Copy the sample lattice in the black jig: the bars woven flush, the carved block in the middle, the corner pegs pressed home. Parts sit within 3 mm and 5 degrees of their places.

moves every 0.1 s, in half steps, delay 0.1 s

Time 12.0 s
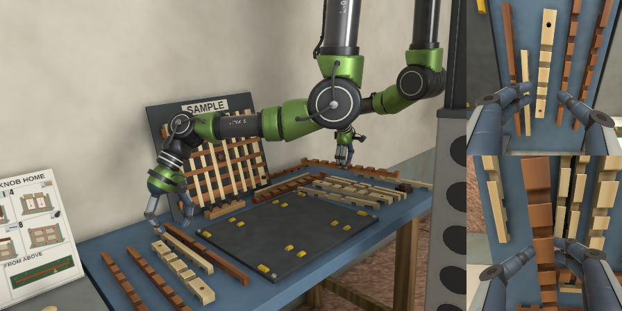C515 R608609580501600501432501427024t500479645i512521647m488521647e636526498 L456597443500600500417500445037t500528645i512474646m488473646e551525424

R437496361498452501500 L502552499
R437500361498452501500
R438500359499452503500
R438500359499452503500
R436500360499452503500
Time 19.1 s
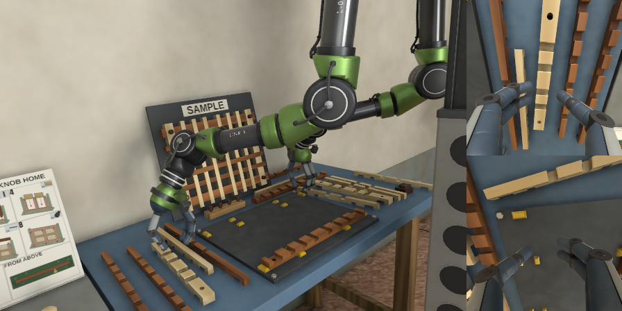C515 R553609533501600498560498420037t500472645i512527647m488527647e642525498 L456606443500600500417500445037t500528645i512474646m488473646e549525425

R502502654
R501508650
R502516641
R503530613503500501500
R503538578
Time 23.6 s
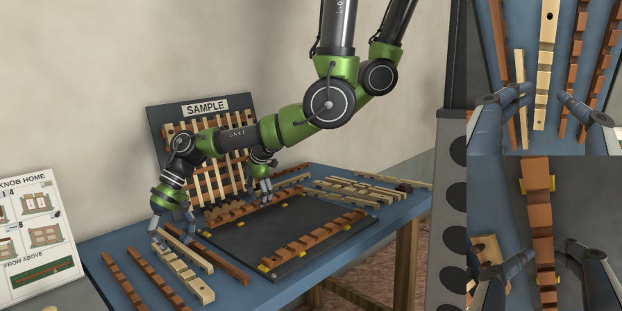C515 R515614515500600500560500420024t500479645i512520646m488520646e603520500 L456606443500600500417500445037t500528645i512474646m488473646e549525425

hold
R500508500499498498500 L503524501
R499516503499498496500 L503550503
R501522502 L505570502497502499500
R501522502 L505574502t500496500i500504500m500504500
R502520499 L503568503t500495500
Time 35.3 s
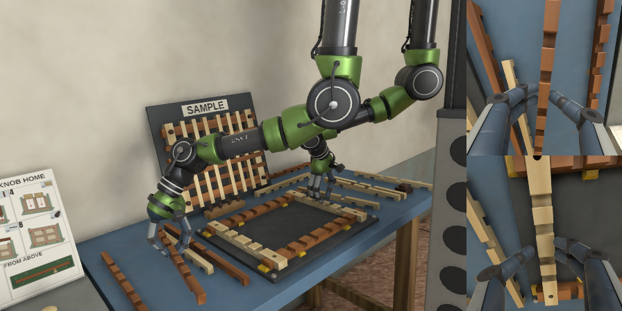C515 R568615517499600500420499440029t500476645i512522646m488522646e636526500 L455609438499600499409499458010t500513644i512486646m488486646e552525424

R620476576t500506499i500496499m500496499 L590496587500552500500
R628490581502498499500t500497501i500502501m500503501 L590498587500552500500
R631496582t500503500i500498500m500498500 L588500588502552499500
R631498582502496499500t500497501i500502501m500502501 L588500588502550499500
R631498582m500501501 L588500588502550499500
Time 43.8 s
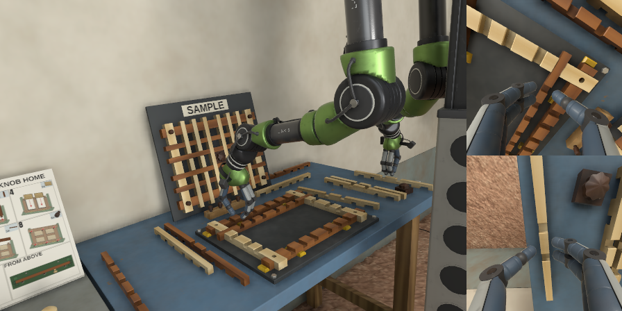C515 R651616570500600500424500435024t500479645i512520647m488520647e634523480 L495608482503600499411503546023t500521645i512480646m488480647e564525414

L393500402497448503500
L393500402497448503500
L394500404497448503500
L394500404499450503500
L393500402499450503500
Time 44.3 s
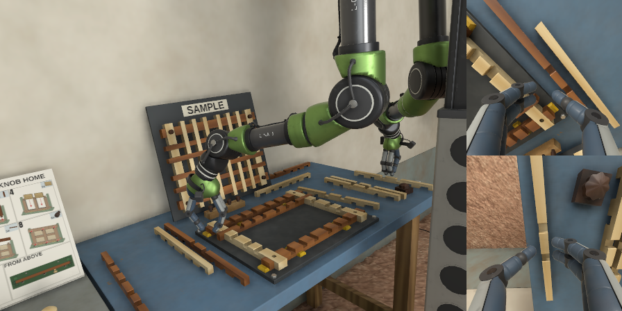C515 R651616570500600500424500435024t500479645i512520647m488520647e634523480 L474608463503600500401503513023t500521645i512480646m488480647e561525420

L395500402499448503500
L395498402499448503500
L395498402497448503500
L393498402497448503500
L394500404499448503500
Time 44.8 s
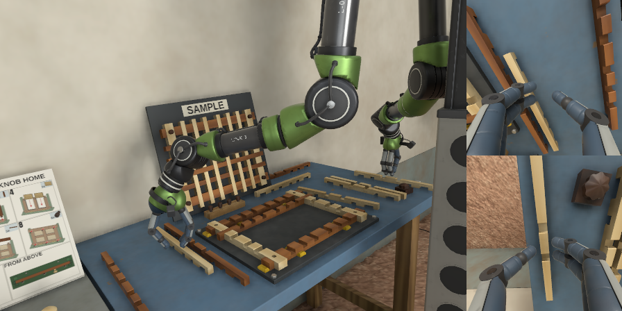C515 R651616570500600500424500435024t500479645i512520647m488520647e634523480 L453609445502600501402502478023t500521645i512480646m488480647e548525425

L396508405499450503500
L403518411499454503500
L425532429498464501500
L449538451498474501500
L475532473
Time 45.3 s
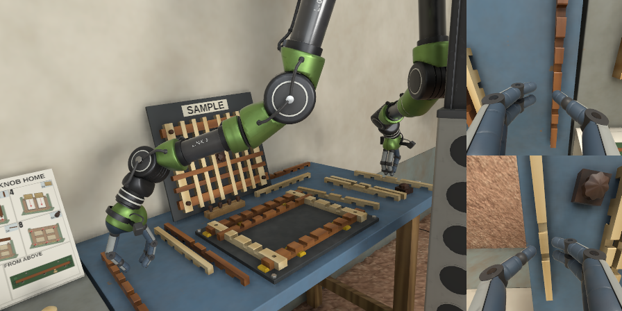C515 R651616570500600500424500435024t500479645i512520647m488520647e634523480 L433611428501600501415501448023t500521645i512480646m488480647e526521427

hold
hold
hold
hold
hold
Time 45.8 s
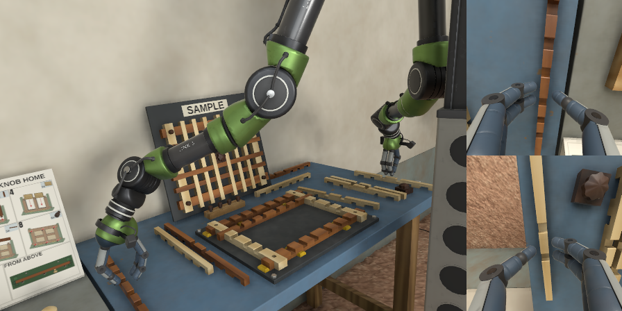C515 R651616570500600500424500435024t500479645i512520647m488520647e634523480 L429616424500600500418500443023t500521645i512480646m488480647e519518427

L500514500
L500528500498500501500t500496500i500504500m500504500
L500538500i500505500m500505500
L503540501t500496500m500505500
R502500499 L503528501t500496500i500505500m500505500
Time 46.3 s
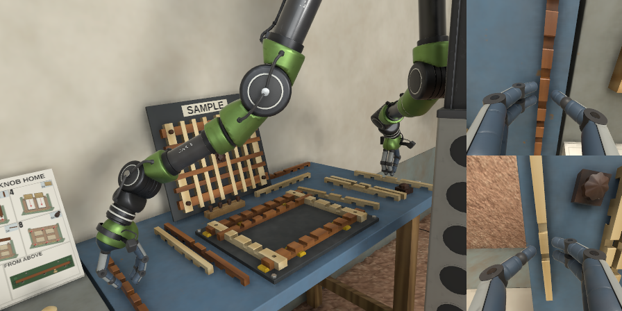C515 R651616570500600500424500435024t500479645i512520647m488520647e634523480 L429619424500600500418500443018t500518645i512482647m488483647e516517427

Lt500496500i500505500m500501500
Lt500501500i500505500
Lt500497499i500502499m500503499
Lt500491496i500506497m500508497
Lt500484493i500510495m500512495
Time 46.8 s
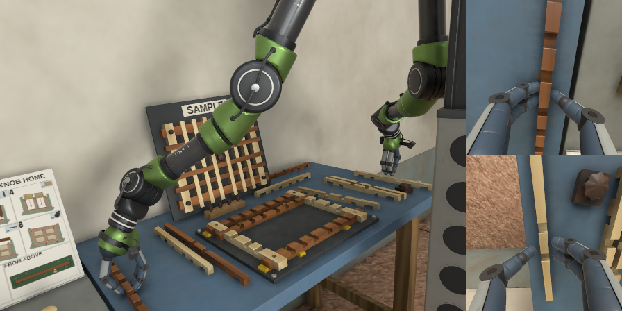C515 R651616570500600500424500435024t500479645i512520647m488520647e634523480 L429623425500600499418500443014t500517646i512486647m488485647e512515428

L500494500t500484493i500511495m500512495
L499474498
L504452500t500486494
L525428509500510500500
L552416523500520500500
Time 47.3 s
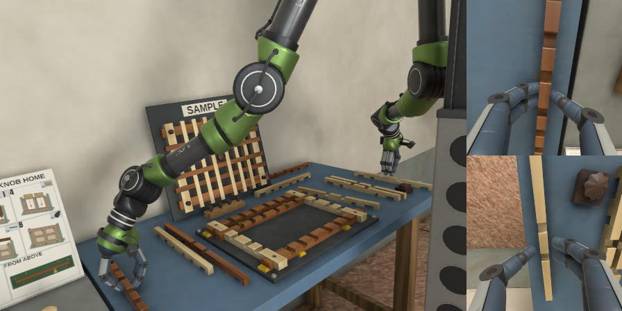C515 R650616570500600500424500435024t500479645i512520647m488520647e634523480 L429620424500600499418500443010t500514644i512487646m488487646e515516427

L588430539500532500500
L612454551500542500500
L630478557500548500500
L633490560502550499500
L635496561502552499500
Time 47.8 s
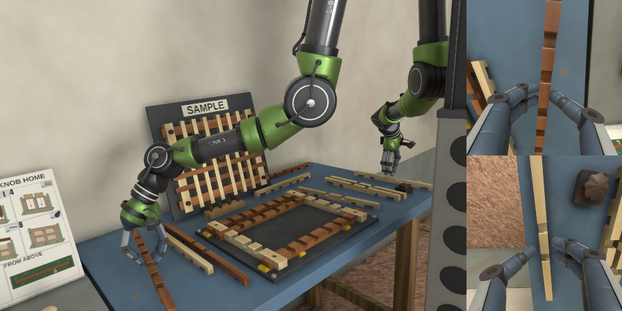C515 R651616570500600500424500435024t500479645i512520647m488520647e634523480 L444609431500600499408499461010t500514644i512487646m488487646e541524425

L635498561502552499500
L635498561502552499500
L635498559502552499500
L635498559502552499500
L635500559502552499500
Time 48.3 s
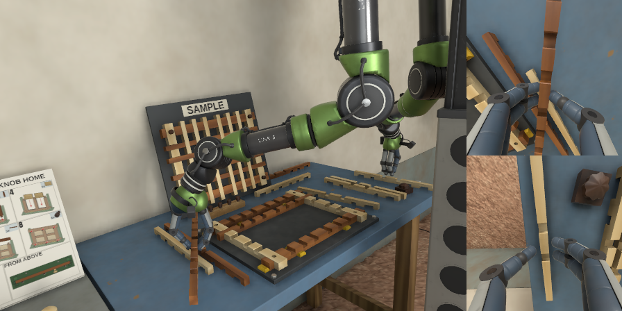C515 R651616570500600500424500435024t500479645i512520647m488520647e634523480 L471608443500600499400500495010t500514644i512486646m488487646e566525420

L635500561502550499500
L635500561502550499500
L635500561502552499500
L635500561502552499500
L635502559502552499500
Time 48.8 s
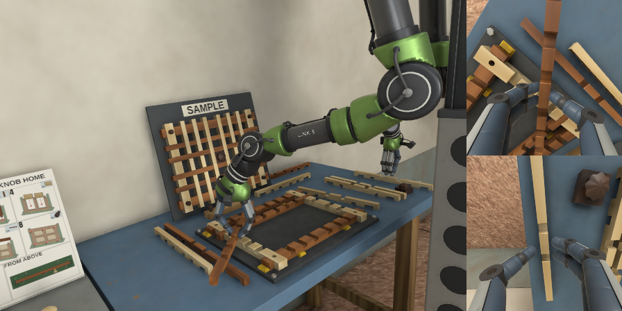C515 R651616570500600500424500435024t500479645i512520647m488520647e634523480 L497608455499600499404500529010t500514644i512486646m488487646e581520406

L635502559502552499500
L635500561501552497500
L635502561501552497500
L633504560501550497500
L626510558501548497500
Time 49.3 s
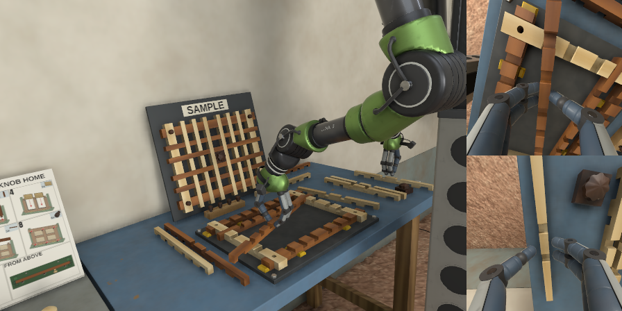C515 R651616570500600500424500435024t500479645i512520647m488520647e634523480 L524608467499600499421500561010t500514644i512486646m488487646e575516387

L605520549501540497500
L579528538501530497500
L549524522
hold
L512506504
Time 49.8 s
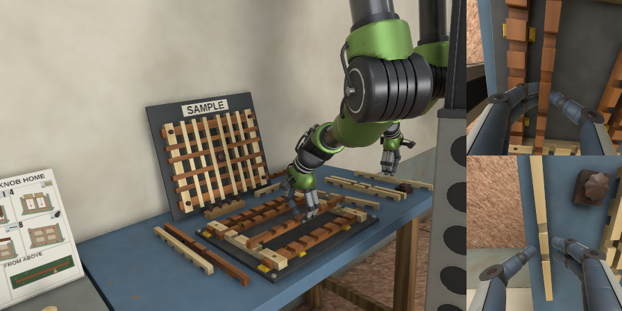C515 R651616570500600500424500435024t500479645i512520647m488520647e634523480 L543612475499600500439500579010t500514644i512486646m488487646e557517384

hold
hold
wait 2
Lt500487495i500512495m500512495
R500508500 L500504500499500498500
R500522500500502500500 L499510503497502497500
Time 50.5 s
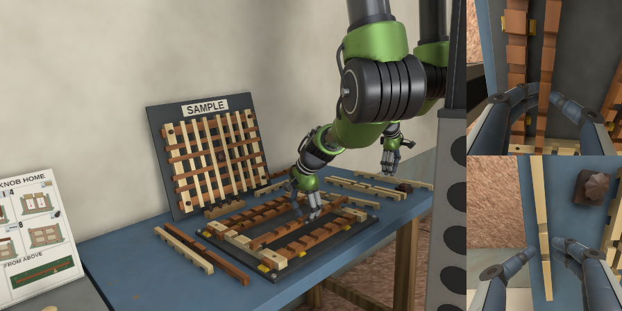C515 R651616570500600500424500435024t500479645i512520647m488520647e634523480 L544613476500600500439500579010t500514644i512487646m488487646e557518385

R498534501t500505500i500495500m500495500 L499516503494502496500
R498540501 L499520503
R499534503i500495500m500494500 L498522501
R500522500t500505500i500495500m500494500 L500524500
Rt500505500i500495500m500494500 L500524500
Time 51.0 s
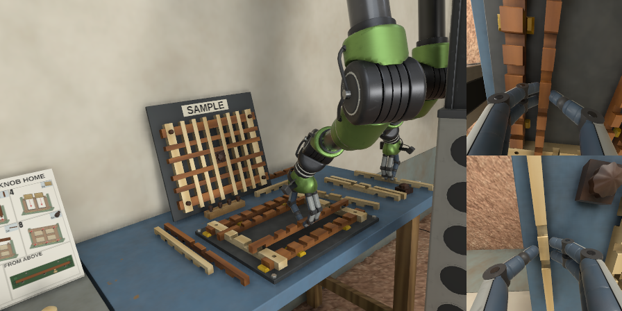C515 R650621570500600500424500435016t500483645i512516647m488516647e634524483 L544616476502600497440504580010t500514644i512487646m488487646e558519388

Rt500501500i500499500m500499500 L502524499
Rt500505498i500495498m500495498 L501520497
Rt500511495i500491496m500490496
Rt500516492i500488494m500487494
Ri500488495
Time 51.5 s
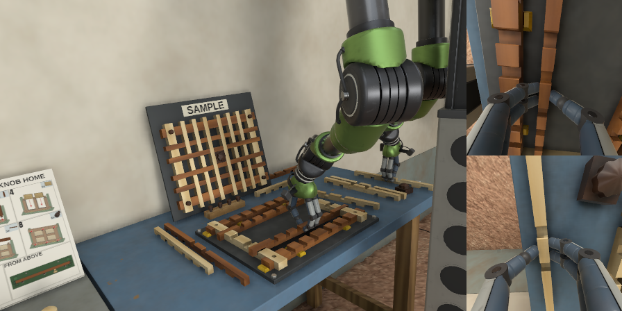C515 R650623570500600500424500435012t500485645i512514647m488514647e634524484 L544619476502600497440503580010t500514644i512487646m488487646e558519389

Rt500515493i500488495m500487494 L499510498
hold
Rt500514494
hold
hold
R499500503
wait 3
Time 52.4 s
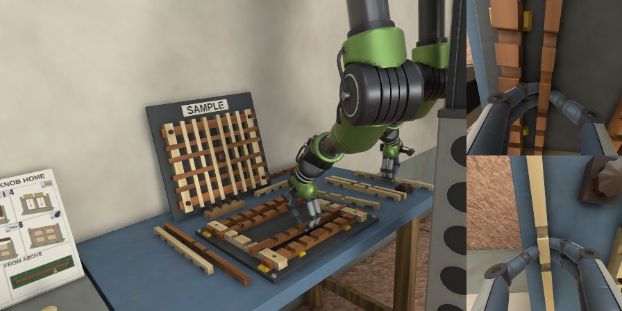C515 R651623570500600500424500435010t500486644i512513646m488513646e634524484 L544619476502600497440503580010t500514644i512487646m488487646e558519389

L501498497
L501486497
L501478497
L499470498
hold
L500484500
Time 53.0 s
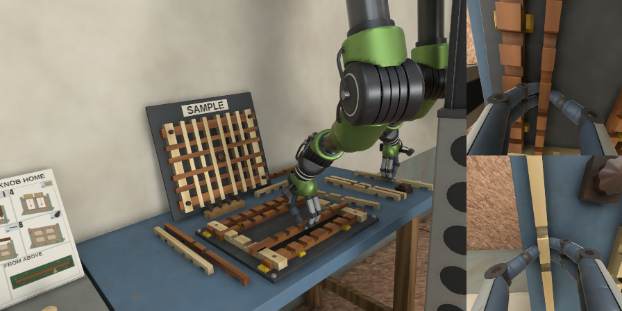C515 R650623570500600500424500435010t500486644i512513646m488513646e634524484 L544617476502600497440504580010t500514644i512487646m488487646e558519388

hold
hold
hold
hold
L501506497502500499500
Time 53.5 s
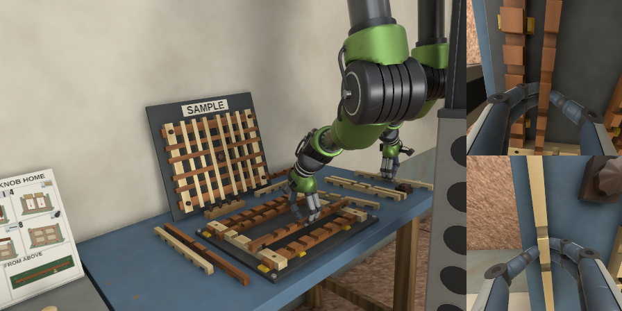C515 R650623570500600500424500435010t500486644i512513646m488513646e634524484 L544615476502600497440504580010t500514644i512487646m488487646e558519387

L503514497
L503520497
L502522499502498499500
L500524500
L500524500
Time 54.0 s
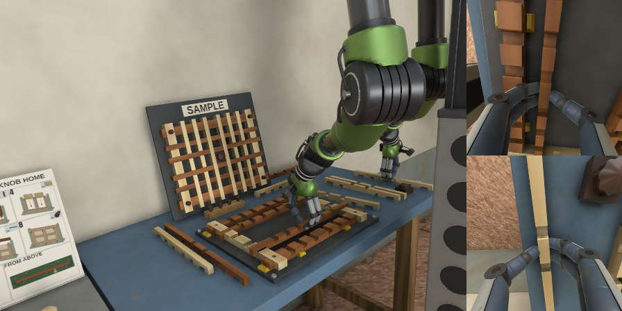C515 R650623570500600500424500435010t500486644i512513646m488513646e634524484 L544618476503600498440503580010t500514644i512487646m488487646e558519388

hold
hold
hold
hold
R500476500 Lt500490497i500509497m500510497
R497450497499502498500 Lt500497499i500503499m500503499
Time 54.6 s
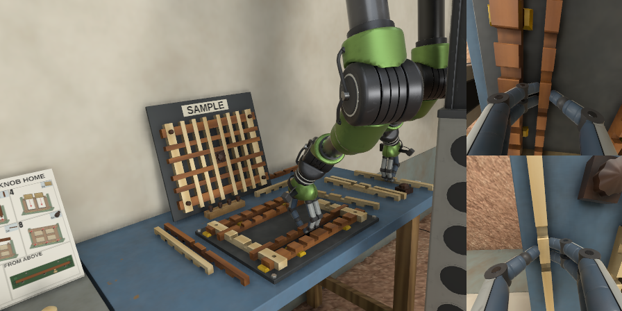C515 R650623570500600500424500435010t500486644i512513646m488513646e634524484 L544620476503600498439503580010t500514644i512487646m488487646e558519389

R485424489502512499500 L501498497t500501500i500499500m500499500
R469416476500522500500 L501494497t500502500i500498500m500498500
R449434464500536500500 L499476498t500502500i500497500m500497500
R437462454500544500500 L495454498500498500500t500499500i500500499m500500499
R430484448500550500500 L474440489500488500500t500502500i500498500m500498500
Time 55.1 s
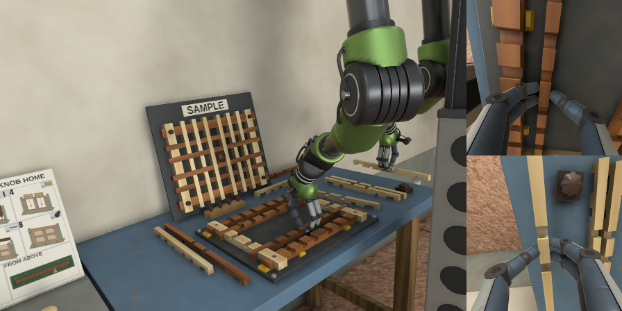C515 R645610567500600500416500446010t500486644i512513646m488513646e636523477 L544618476503600498439503579016t500517645i512484646m488484646e558519389

R428494447500552500500 L449436479500476500500i500498500m500497500
R425498446500554500500 L425448467500464500500t500503501i500497501
R425500446498554501500 L409464460501456502500t500503501i500497501m500497501
R425500446498554501500 L402480457499452503500
R425500446498554501500 L399490456499452503500
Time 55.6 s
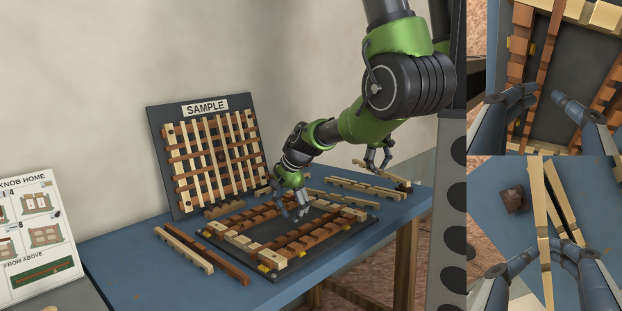C515 R630609556501600501402501478010t500486644i512513646m488513646e644522477 L532608471503600499425503566021t500520646i512482646m488481646e567517385

R425500446498554501500 L397494457499452503500t500501500i500499500
R425502446499554503500 L397496457500452504500
R424502444500554504500 L396496455500450504500
R424500444500554506500 L397496457500450504500
R424500444502552510500 L396496455499450503500
